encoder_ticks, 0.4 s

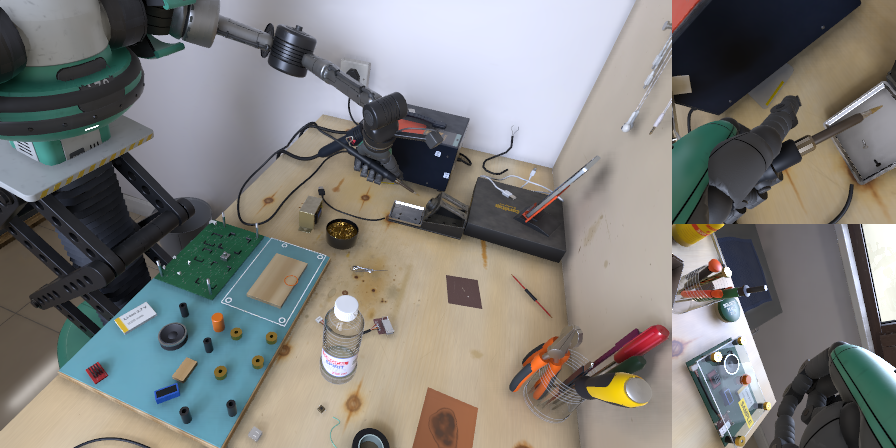R joints 73 63 -45 69 24 -106 43, 486 -633 224, -43 -18 -88, 39 -92 0, 0, tips 17 40 106, 20 51 107, 7 44 69, -10 41 61, -22 40 55. L joints 72 43 -68 82 58 -109 131, 537 280 52, -6 -27 -96, 17 -95 26, 0, tips 66 -95 79, 22 -46 76, 5 -43 70, -12 -40 63, -29 -44 58. Torso joints 218. Base. Camera 731 -425 558, -27 72 -64, 91 41 7
2873,2768,1540,2838,2324,841,2535,0,17,40,106,20,51,107,7,44,69,-10,41,61,-22,40,55,2871,2533,1270,2976,2711,808,3534,0,66,-95,79,22,-46,76,5,-43,70,-12,-40,63,-29,-44,58,218,0,0,2048

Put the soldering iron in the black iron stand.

2874,2767,1540,2836,2323,842,2534,0,18,41,105,20,49,106,7,44,69,-11,41,61,-21,40,55,2879,2503,1265,2917,2698,822,3509,0,64,-95,80,23,-47,71,6,-44,66,-12,-42,59,-29,-44,57,218,0,0,2048
